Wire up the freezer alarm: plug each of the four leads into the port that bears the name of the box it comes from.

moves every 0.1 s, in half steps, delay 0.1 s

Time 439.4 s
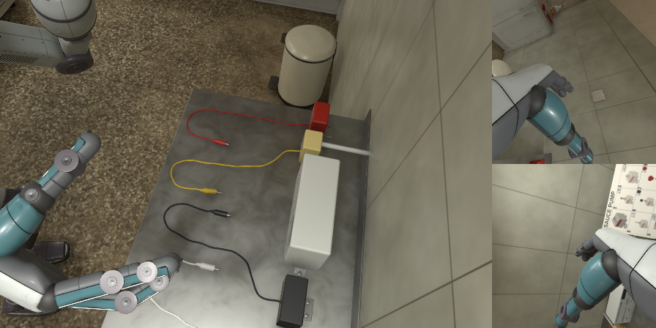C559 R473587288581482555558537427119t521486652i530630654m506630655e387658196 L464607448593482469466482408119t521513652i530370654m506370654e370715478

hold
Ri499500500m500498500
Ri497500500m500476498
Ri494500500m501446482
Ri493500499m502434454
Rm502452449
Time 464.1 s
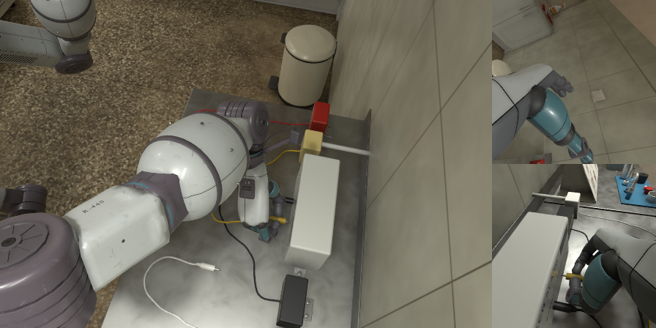C559 R525696332546589502470518406000t524542633i527569636m509555581e448604274 L463607448593482469466482408119t521513652i530370654m506370654e369715477

Rt502510496i502491495m500500501
Rt503516493i503486492
R503502499t503519490i504482489m500501499
R504502500t503521489i504481488m500501498
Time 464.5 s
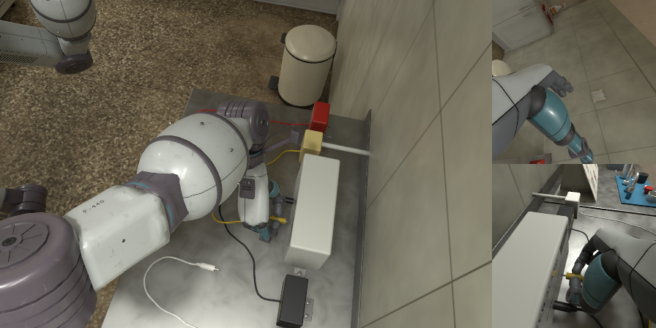C559 R525697332546589502470518406000t524543633i527568636m509555582e448604274 L463607448593482469466482408119t521513652i530370654m506370654e369715477

R505502498m500501497
R510502497
R512502496i504480487
R514502497
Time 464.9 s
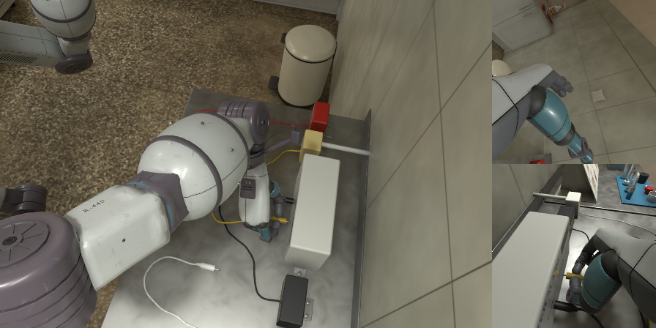C559 R526697332546589502470518406000t524543633i527569636m509556579e448605274 L463607448593482469466482408119t521513652i530370654m506370654e369715477

R514502497
R517500495
R517502495
R518502496
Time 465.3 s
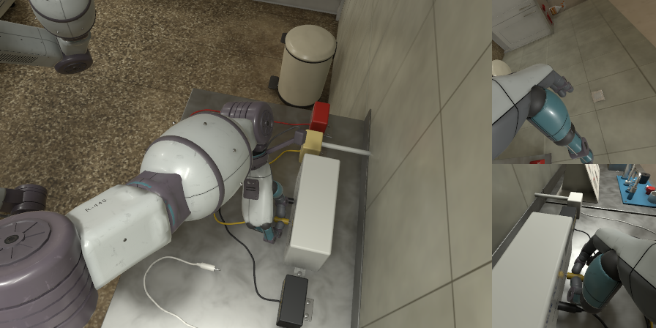C559 R527696331546589502470518406000t522544633i528569636m509556579e448605275 L463607448593482469466482408119t521513652i530370654m506370654e369715477

R518502496
R517502495
hold
hold
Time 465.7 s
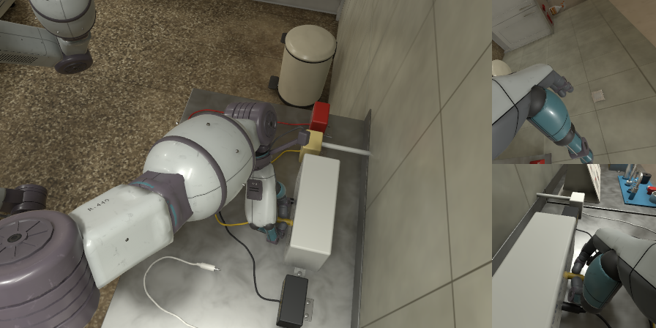C559 R529697331546589502470518406000t522544633i528569636m509556579e448605275 L463607448593482469466482408119t521513652i530370654m506370654e369715477

hold
R508500496
R503500499
R500500500
R496500500
hold
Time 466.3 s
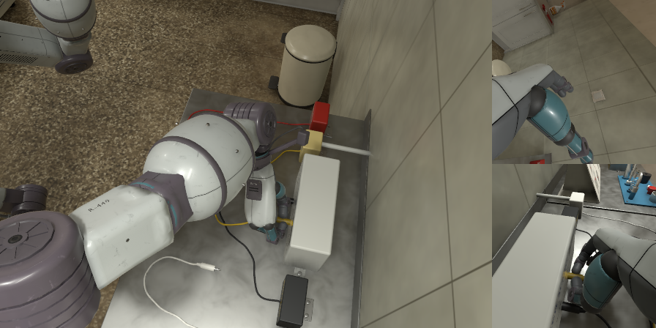C559 R529697331547588502470518406000t522544633i528569636m509556579e448605275 L464607448593482469466482408119t521513652i530370654m506370654e370715477

Rt504519490i503482488
Rt504517491i503483489m500500499
hold
Rt503517491i503484489
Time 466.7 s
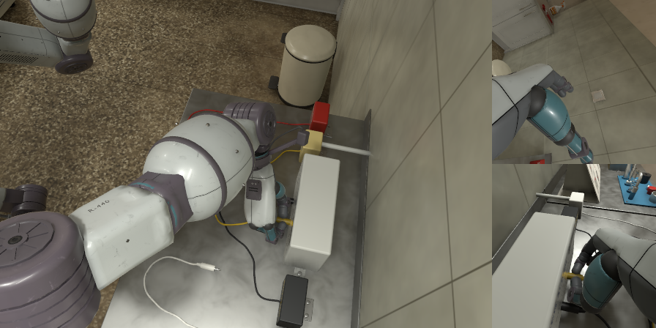C559 R529697331546589502470518406000t523543633i527568636m509556578e448605275 L464607448593482469466482408119t521513652i530370654m506370654e370715477

Rt501507497i501493496
Rt500499500i501500500m500500501
Ri500501500
Rt500499500
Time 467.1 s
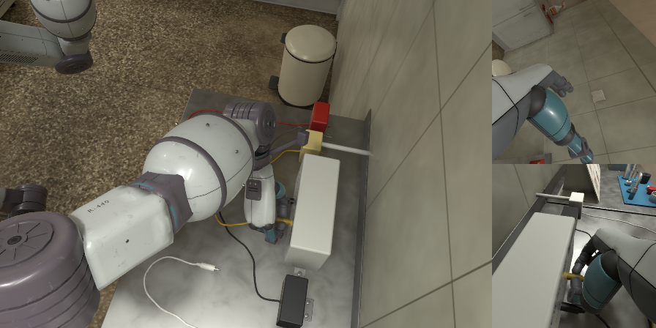C559 R528697331546589502470518406000t522542633i528569636m509556578e448605274 L464607448593482469466482408119t521513652i530370654m506370654e369715477

Rt500499500i500501500
Rt500498500i500502500
Rt500494500i499508499m500499503
Rt501491500i498513499m500499507
Rt501494500i498510499m500500507
Rt501498500i499504500m500500508
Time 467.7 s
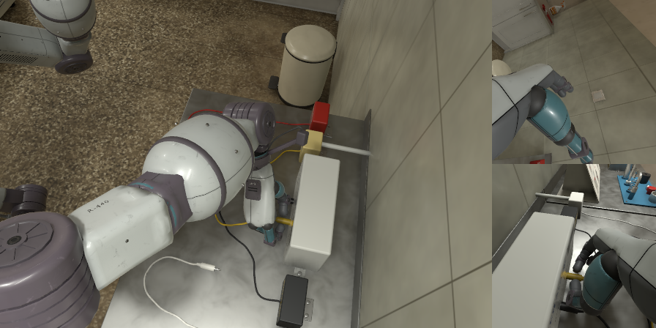C559 R528697331546589502470518406010t523536633i527578635m509555582e448605274 L463607448593482469466482408119t521513652i530370654m506370654e369715477

Rt501501500m500500507
Rt501502500i500499500
Rm500500503
hold
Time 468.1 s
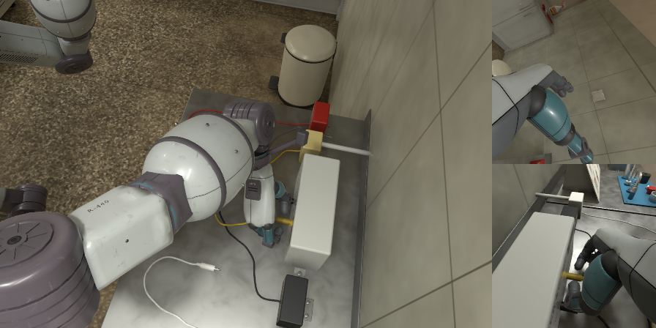C559 R528697331546589502470518406013t524535633i526582635m509555591e448605274 L464607448593482469466482408119t521513652i530370654m506370654e369715477

hold
R496486500
R487470501
R468460495498502499500
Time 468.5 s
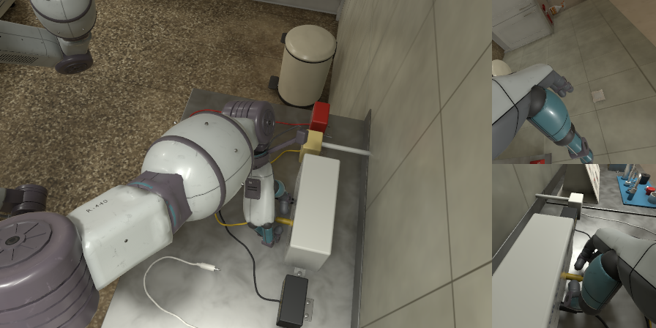C559 R528695331546589502470518406012t524535633i526581635m509555593e448605274 L464608448593482469466482408119t521513652i530370654m506370654e369715477

R448462485496502500500
R427474473493502502500e479462465
R409490462489502502500
R403500458487502501500
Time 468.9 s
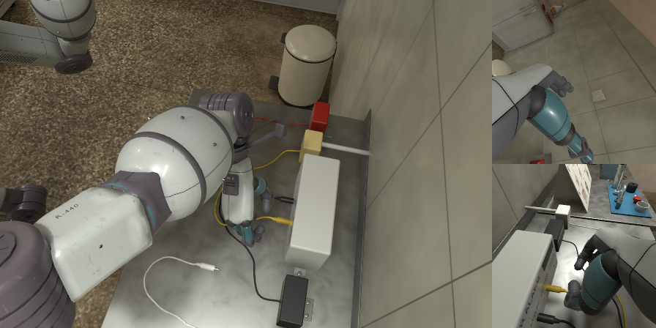C559 R515688327546589498469515406012t524535633i526581635m509555593e445598268 L464607448593482469466482408119t521513652i530370654m506370654e369715477

R401508455488502504500
R403518456488504504500
R405524457489504502500e486494469
R414528462490502503500
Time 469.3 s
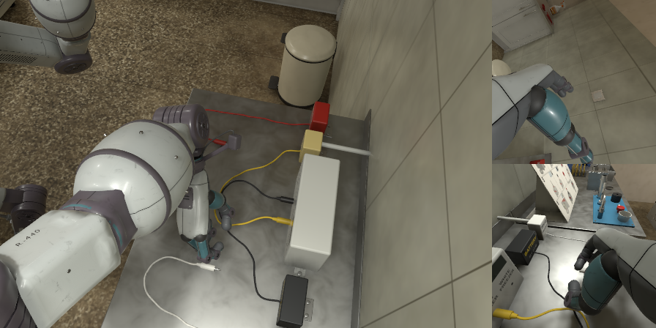C559 R494690318546588490467506406012t524535633i526581635m509555593e440595259 L463607448593482469466482408119t521513652i530370654m506370654e369715477

R425526466492502504500
R441524474492502504500
R458518480
R478510490
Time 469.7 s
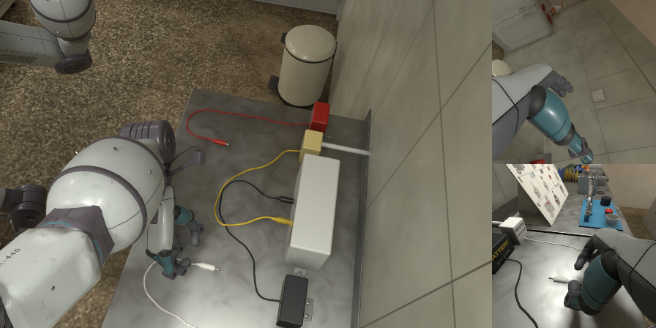C559 R479695311545588485467501406012t524535633i526581635m509555593e438596254 L463607448593482469466482408119t521513652i530370654m506370654e369715477

hold
hold
hold
R511506498
R521512495498500499500
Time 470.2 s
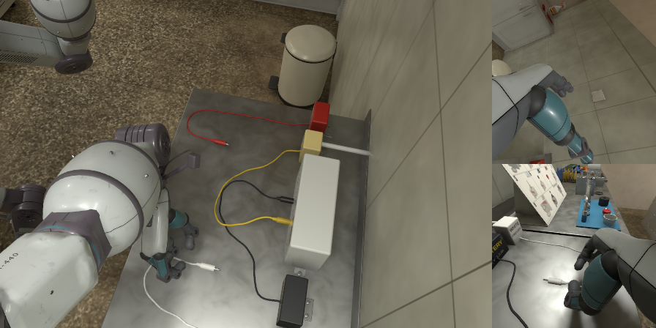C559 R477696310544588485466501406012t524535633i526581635m509555593e438596253 L464607448593482469466482408119t521513652i530370654m506370654e369715477

R531518492
R535522492497500501500
R532528493e509514510
R525532496e509514510
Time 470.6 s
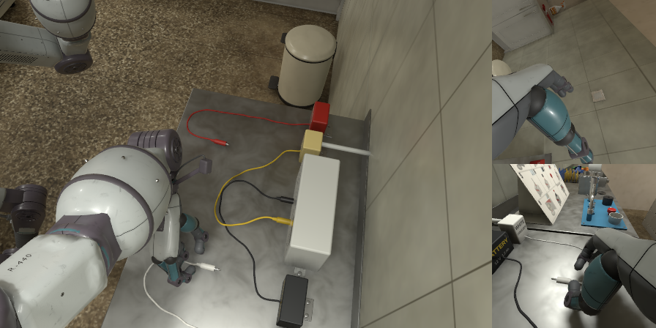C559 R483699309544588483466499406012t524535633i526581635m509555593e440599254 L464607448593482469466482408119t521513652i530370654m506370654e369715477

R513528499e507510509
R504520500
R498510499
hold
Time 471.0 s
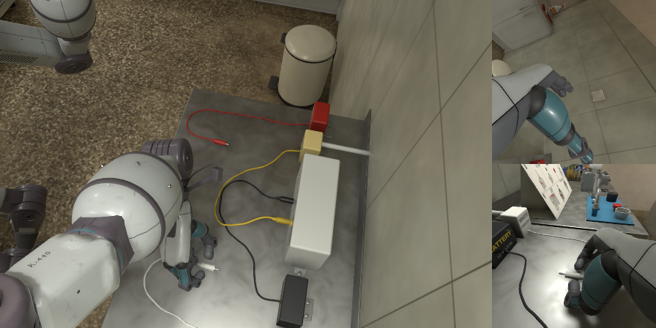C559 R487705308544588483466499406012t524536633i526581635m509555593e441601256 L464607448593482469466482408119t521513652i530370654m506370654e369715477

hold
hold
R501504498t499502500i500496500
R503504499t499503500i501495500
Rt499503500i501495500
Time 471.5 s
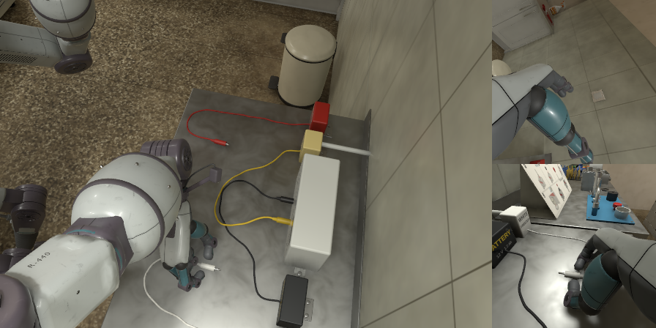C559 R487705308544588484466499406011t525536633i526581635m509555593e441601256 L463607448593482469466482408119t521513652i530370654m506370654e369715477

Rt499503500i500495500
Ri500495500
Ri500495500
Rt500503501i501495500
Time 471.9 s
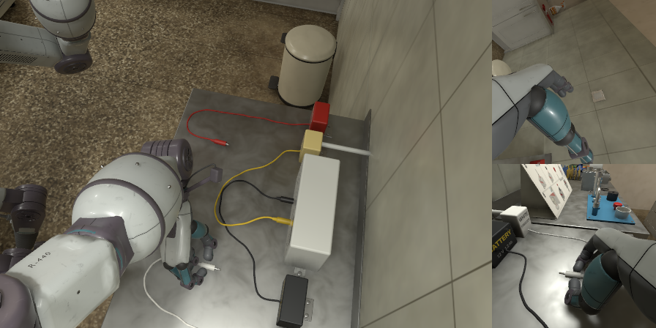C559 R487705308544588484466499406005t525539633i527574636m509555593e441601256 L463607448593482469466482408119t521513652i530370654m506370654e369715477

Rt500503501i501495500
Rt499504501i500495500
Rt499500500i500499499
Rt500503498i501497497m500500498
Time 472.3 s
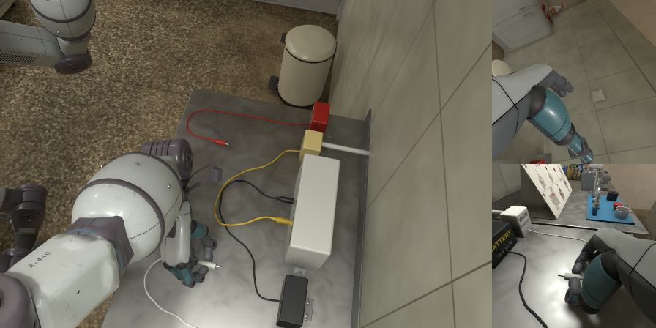C559 R487705308544588484466499406000t525541634i527569636m509555593e441601256 L463607448593482469466482408119t521513652i530370654m506370654e369715477

R501502498t500506497i501495496m500499496
R499486497i501494497
R500466500m500500496
R508448507503500499500t500503499i501497499m500500496
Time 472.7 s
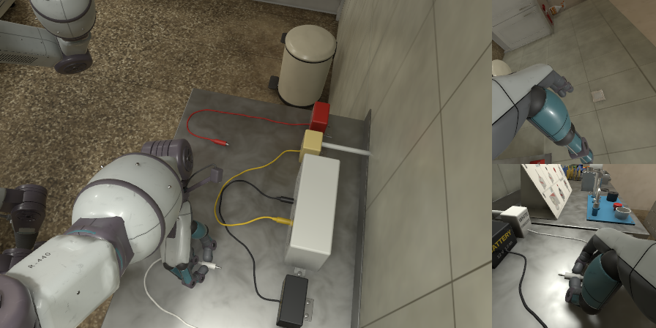C559 R487705308544588483466499406000t525542633i527569635m509554589e441601256 L464608448593482469466482408119t521513652i530370654m506370654e369715477

R520442514506500500500m500500496
R543458527513500500500m500500496
R565480539518498498500i500497499m500500496e503496510
R575496545520498497500m500501497e509506516
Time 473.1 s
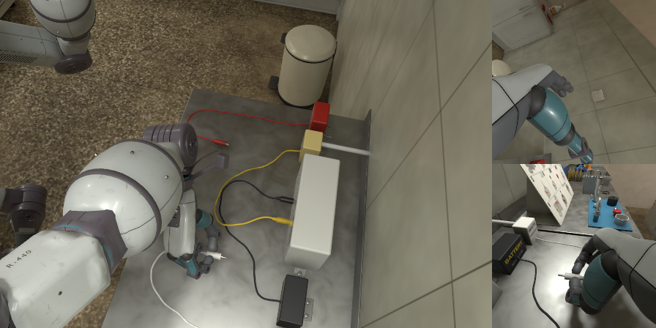C559 R492694311544589488466504406000t525541633i528569635m509554584e439597254 L463607448593482469466482408119t521513652i530370654m506370654e369715477

R578502543518498496500t500504498m500501498e512512519
R574510529514496497500i501496498m500501498e513518517
R567516514510496497500t501506498i501495498m500501498e512518515
R552516502i501494497
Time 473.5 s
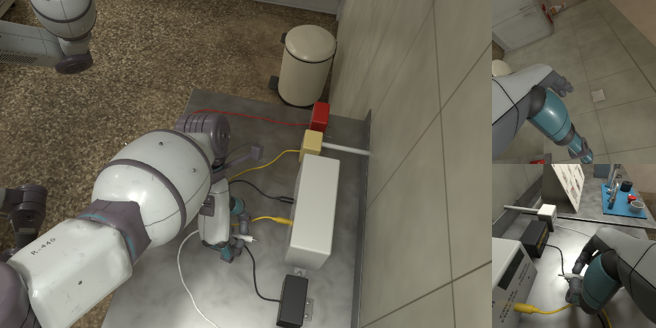C559 R508694320545589500468516407000t525542633i527569635m509555581e442599259 L464608448593482469466482408119t521513652i530370654m506370654e370715477

R536514496503500497500t501507497m500500499
R517510495m500500499
Rt500505498i501496498
Rt500503499i500498499
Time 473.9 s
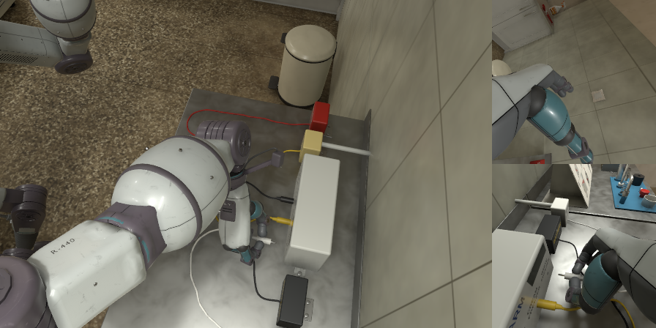C559 R516697320546589502468519407000t525542633i527568635m509556579e443602261 L464608448593482469466482408119t521513652i530370654m506370654e369715477

Rm500500501
R502500501m500499502
R508498501
R513496499
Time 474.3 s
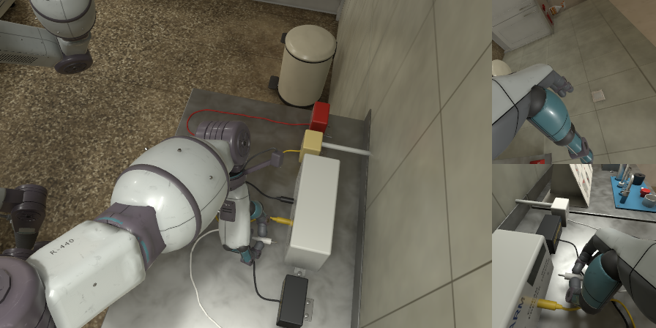C559 R516697320547588502468519407000t525542633i527569636m509556580e443602261 L463607448593482469466482408119t521513652i530370654m506370654e369715477

R515498499
R515498499
R513500499
R511500498
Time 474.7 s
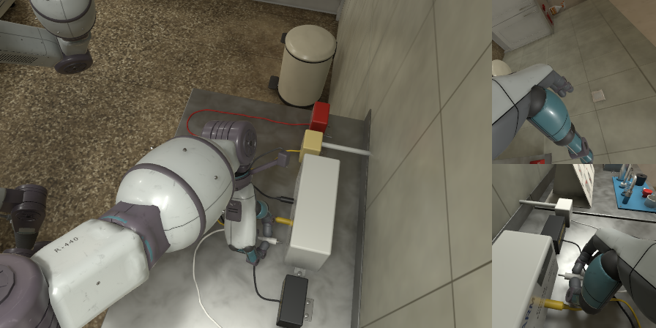C559 R519697320547588502468519407000t525542633i527569636m509555581e444602262 L464607448593482469466482408119t521513652i530370654m506370654e369715477

R512500496
R511500498
R507500498
hold
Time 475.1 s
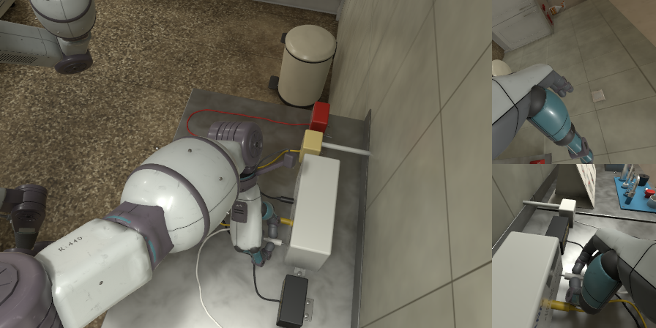C559 R522696319547588502468519407000t525542633i527569636m509555581e444603262 L463607448593482469466482408119t521513652i530370654m506370654e369715477

hold
Rm500500501
Rt501504498i501496499
Rt501507497i501494497
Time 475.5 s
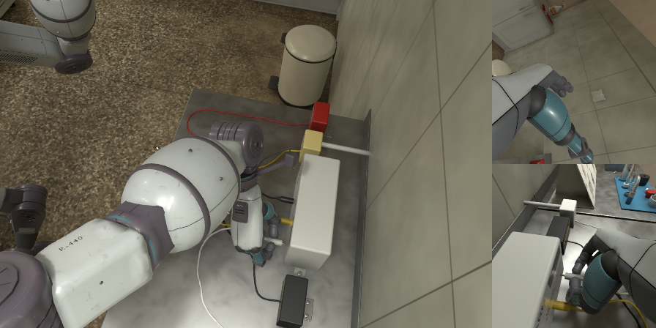C559 R522696319547588502468519407000t524542633i527569636m509555581e444603262 L463607448593482469466482408119t521513652i530370654m506370654e369715477

Rt502510495i502490495
R501502498t502512494i502488494m500501498
Rt502509496i502492496
R503502499t502511494i502490494m500501498
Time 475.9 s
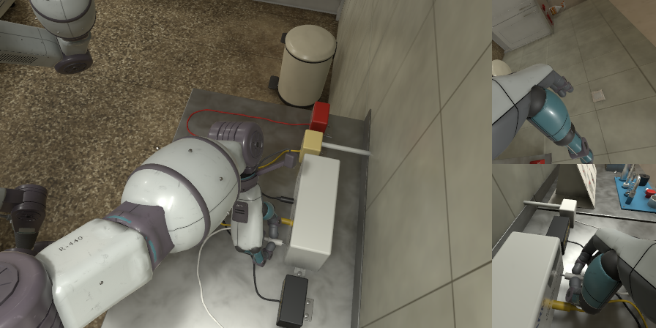C559 R522696319547588502469519407000t525542633i527568636m509555581e444603262 L463607448593482469466482408119t521513652i530370654m506370654e369715477

R505502498t502514493i502488493
R508502496t502516492i502486492m500500499
R511502498t503518490i503484490
R514500497t503519489i502482488
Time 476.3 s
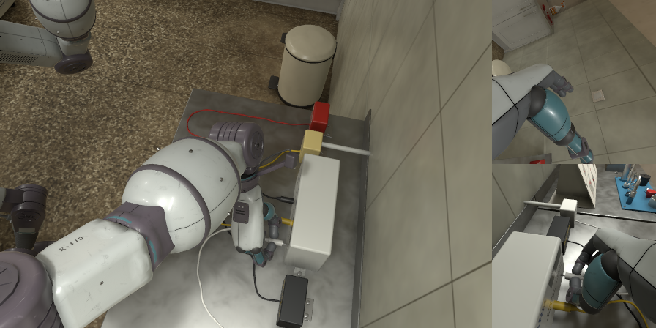C559 R523697319547588502469519407000t524543633i529568636m509556579e444603262 L463607448593482469466482408119t521513652i530370654m506370654e369715477

R513500499t505520489i498481486
R511500498t506519490i501480486
R512502496i503480486
R515502495
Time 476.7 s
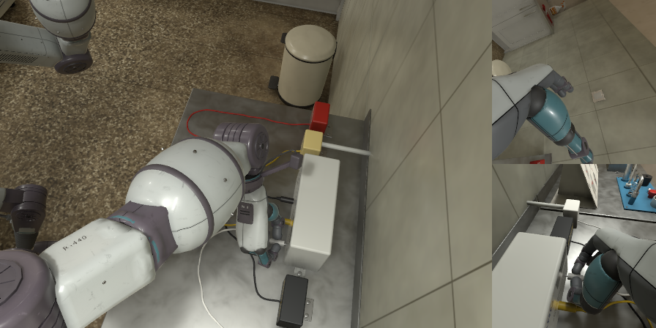C559 R525696319547588502469519407000t523543632i527569637m509556579e444604263 L463607448593482469466482408119t521513652i530370654m506370654e369715477

R517502494
hold
hold
hold
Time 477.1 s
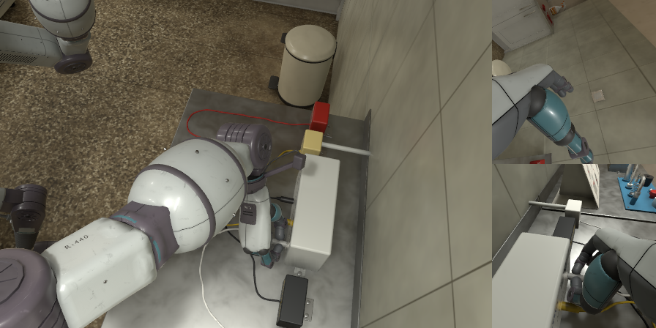C559 R526697319547588502469519407000t523543632i527569637m509556579e445604263 L463607448593482469466482408119t521513652i530370654m506370654e369715477

hold
R501502496
R496502499
hold
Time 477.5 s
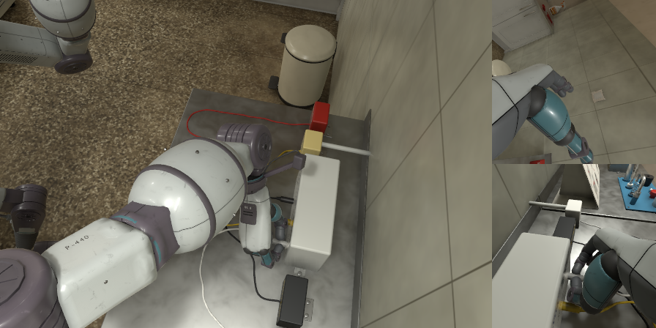C559 R526697319547588502469519407000t523543632i528569637m509556579e445604263 L463607448593482469466482408119t521513652i530370654m506370654e369715477

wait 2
Rt503510496i502490494
Rt500500499i500499500
Rt500499500i500501500
hold
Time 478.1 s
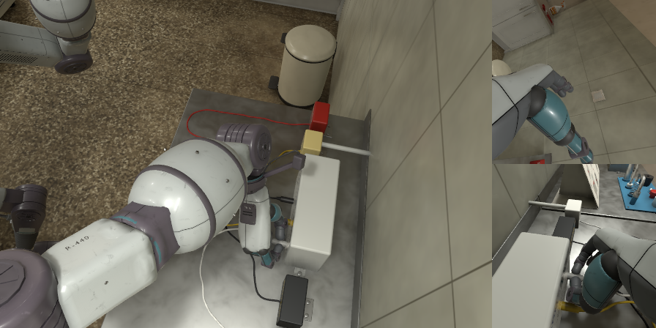C559 R526697319547588502469519407000t524543633i528568636m509556579e445604263 L464607448593482469466482408119t521513652i530370654m506370654e369715477

Rt500499500i500502500
Rt500499500
Rt500495500i499506500m500500501
Rt500490500i498510499m500499506
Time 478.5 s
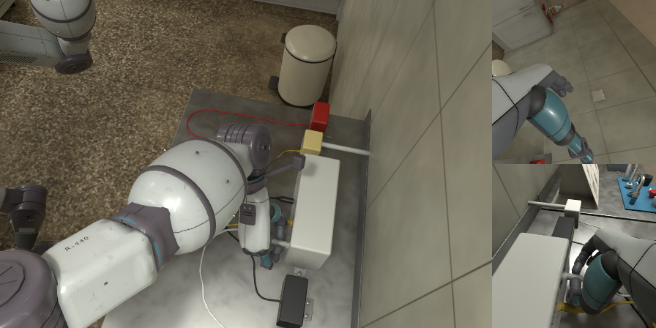C559 R526697318547588502468519407002t524541633i528571637m509556579e445604263 L463607448593482469466482408119t521513652i530370654m506370654e369715477

Rt500490501i498510499m500498509
Rt500496500m500498509
Rt501501501m500500507
Rt500503500m500500505
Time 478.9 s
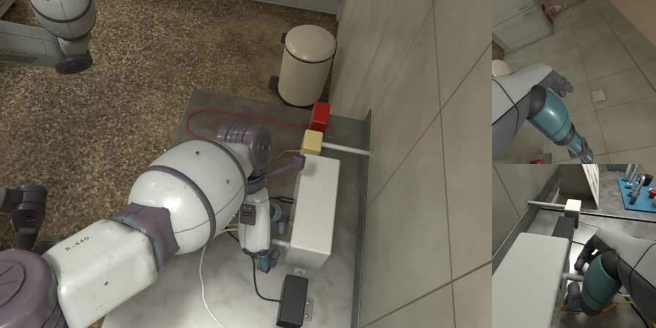C559 R526697318547588502468519407015t524532633i526581636m509554588e445604263 L464607448593482469466482408119t521513652i530370654m506370654e369715477

Rt500503500
hold
Rt500501500
Rm500501501
hold
R496492500
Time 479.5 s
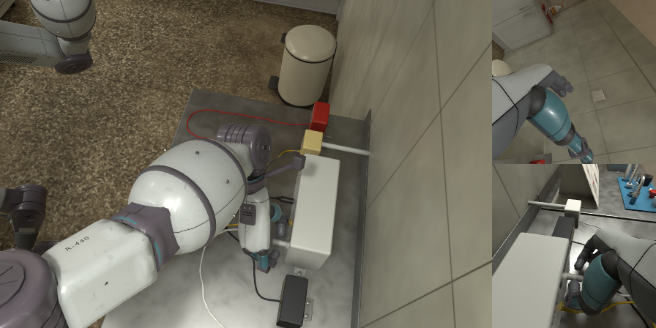C559 R526697318547588502468519407012t524535633i526581636m509554593e445604263 L464607448593482469466482408119t521513652i530370654m506370654e369715477

R491478501
R483466511
R473462526497500501500
R463468548496500500500e502470530
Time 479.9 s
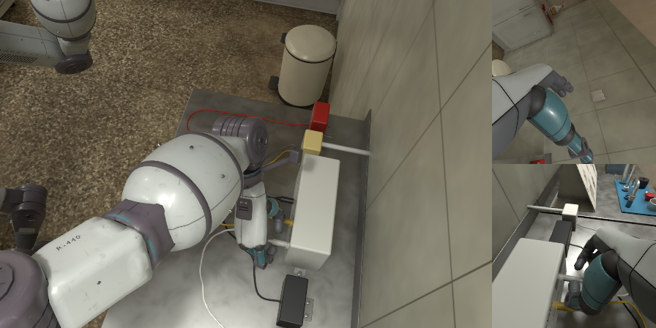C559 R523692320547588502469519407012t524535633i526582636m509555593e444602262 L464607448593482469466482408119t521513652i530370654m506370654e369715477

R455480571493500502500
R447492587493500502500
R447498591493502502500
R447500591493502502500
